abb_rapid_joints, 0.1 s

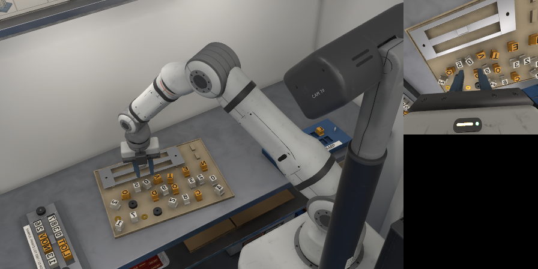R joints -26 48 91 -1 41 -133, 594 254 94, 0 -1 -100, -36 -93 1, 32. Torso joints 587. Base. Camera -361 558 1159, 64 -34 -68, -50 -86 -4
MoveAbsJ [-25.7,48.3,91.3,-0.8,40.6,-132.5], vmax, fine, tool0;
g_MoveTo 31.8;
Set_torso [586.5];
Set_base [0.0,0.0,0.0];

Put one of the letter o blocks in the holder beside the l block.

MoveAbsJ [-29.7,52.6,83.9,-0.8,43.6,-133.0], vmax, fine, tool0;
Set_base [-0.1,0.0,0.0];
